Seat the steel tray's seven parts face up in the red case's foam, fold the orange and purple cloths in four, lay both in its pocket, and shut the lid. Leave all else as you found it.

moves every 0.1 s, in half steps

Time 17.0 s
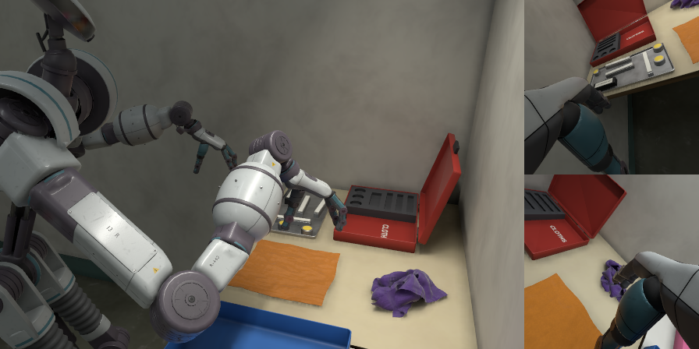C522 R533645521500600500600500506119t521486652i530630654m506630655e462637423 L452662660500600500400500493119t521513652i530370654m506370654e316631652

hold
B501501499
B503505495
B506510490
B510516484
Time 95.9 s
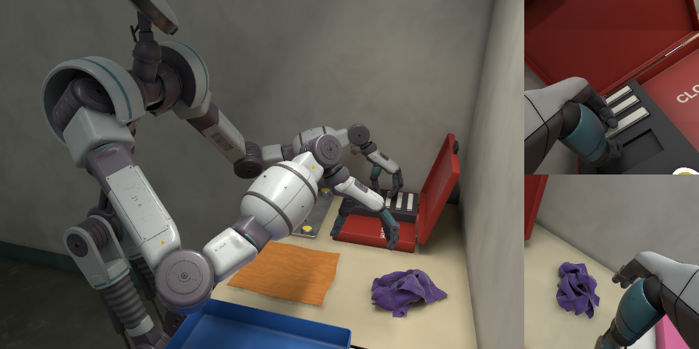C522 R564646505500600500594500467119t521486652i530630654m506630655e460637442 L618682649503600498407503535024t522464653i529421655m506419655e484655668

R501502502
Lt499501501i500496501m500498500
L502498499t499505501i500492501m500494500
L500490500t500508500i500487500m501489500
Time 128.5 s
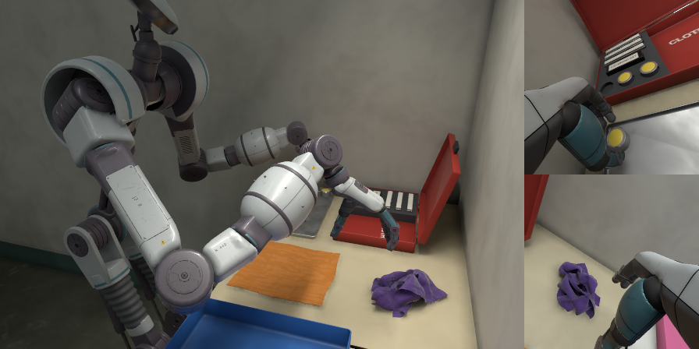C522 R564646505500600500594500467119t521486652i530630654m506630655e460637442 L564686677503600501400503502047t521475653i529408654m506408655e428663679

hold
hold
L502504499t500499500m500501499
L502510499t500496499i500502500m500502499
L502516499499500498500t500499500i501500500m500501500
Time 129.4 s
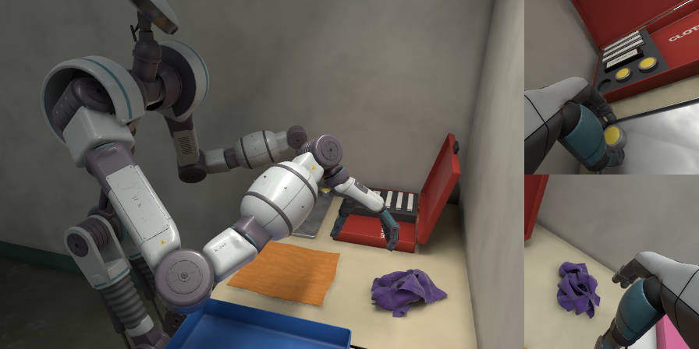C522 R564647505500600500594500467119t521486652i530630654m506630655e460637442 L565691677504600499400504502045t521475653i530409655m506409655e427664678

L500504500
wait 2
Lt500497500i500502500m500504500
Lt500496500i500504500m500505500
Lm500505500
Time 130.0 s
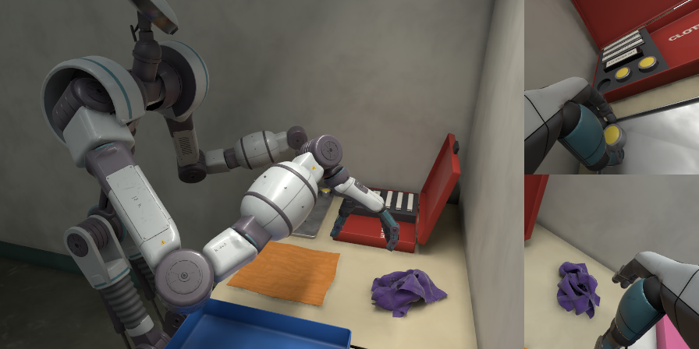C522 R564647505500600500594500467119t521486652i530630654m506630655e460637442 L565691677504600500400504502040t521473653i530411654m506412655e427664678

Lt500497500i500504500m500505500
Lt500502500i500499500m500505500
Lm500505500
Lt500496500i500502500m500501500
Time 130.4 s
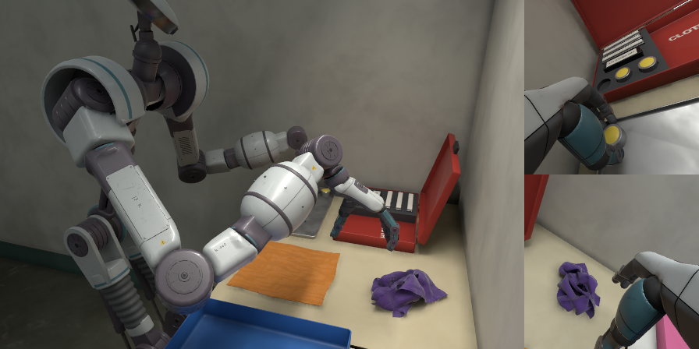C522 R564647505500600500594500467119t521486652i530630654m506630655e460637442 L565691677504600500400504502038t521473653i530412654m506417655e427664678

Lt501487498i500507499m500501499
hold
Lt500491498i500505499
Lt500491498i499506498m500504498
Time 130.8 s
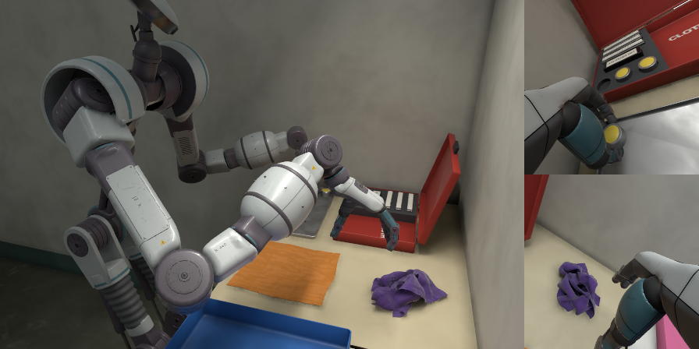C522 R564647505500600500594500467119t521486652i530630654m506630655e460637442 L565691677504600500400504502035t522470653i530414654m506416655e427664678

Lt501489498i499507498
hold
Lt501488498i500508499m500504499
hold
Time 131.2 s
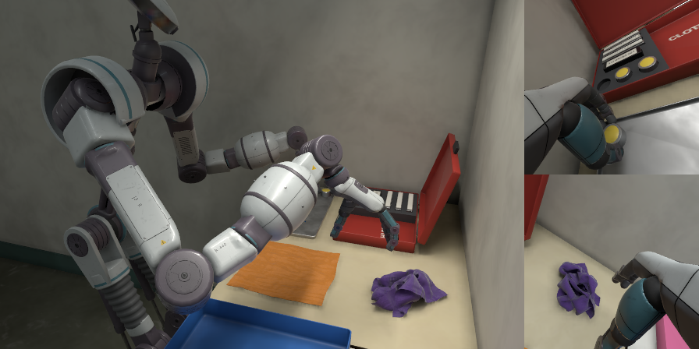C522 R564647505500600500594500467119t521486652i530630654m506630655e460637442 L565691677504600500400504502034t521470653i530414654m506417654e427664678

hold
hold
L500492500
L500482500
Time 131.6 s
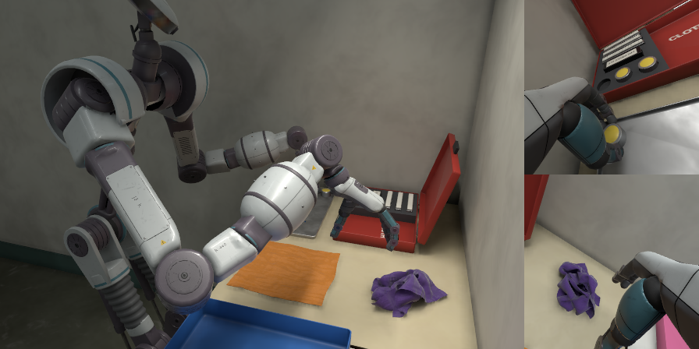C522 R564647505500600500594500467119t521486652i530630654m506630655e460637442 L565691677504600500400504502034t521470653i530414654m506416654e427664678

L502464499
L504454499
L514450498
L528456496
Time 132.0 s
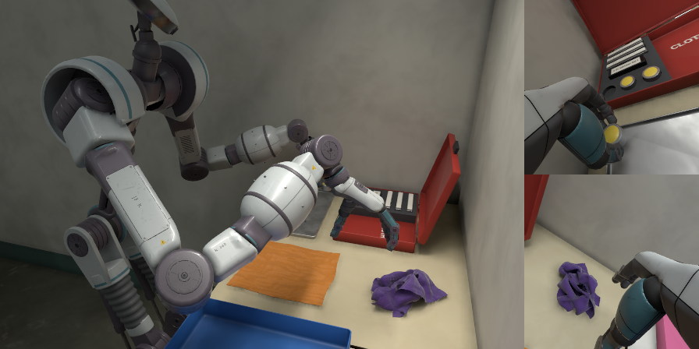C522 R564646505500600500594500467119t521486652i530630654m506630655e460637442 L565682676504600500400504502034t521470653i530414654m506416654e429663681

L556464491
L579476486e585494499
L593486484
L591496484t500486497i500509498m501505499
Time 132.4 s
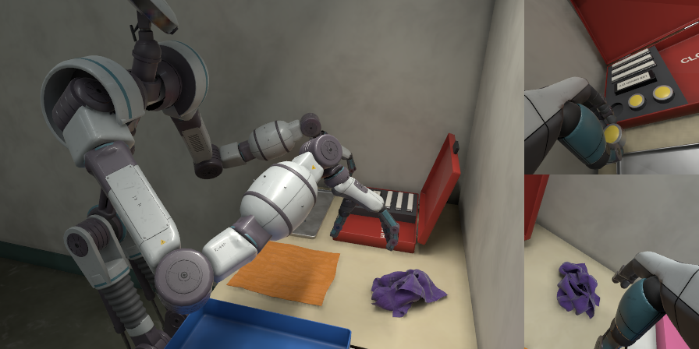C522 R564646505500600500594500467119t521486652i530630654m506630655e459637442 L580677674503600499400503502034t521470653i530414654m506416654e445661681

L586500486t500484496i500510497
L578506488t501482496i500512497m500506498
L560512492i499511497
L541518496
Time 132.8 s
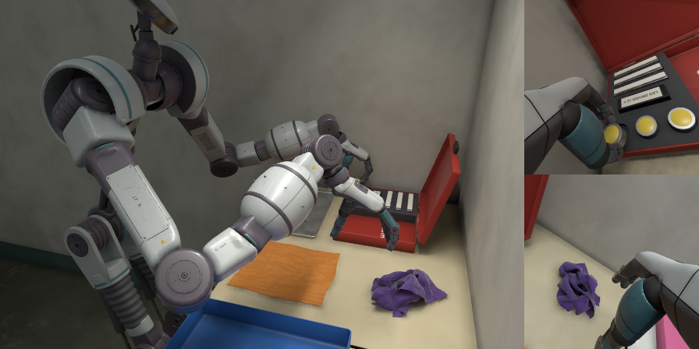C522 R564647505500600500594500467119t521486652i530630654m506630655e459637442 L595678672503600500400503502033t521470653i530415654m506417654e460658680

L522520497
L510520499
L504512499
hold
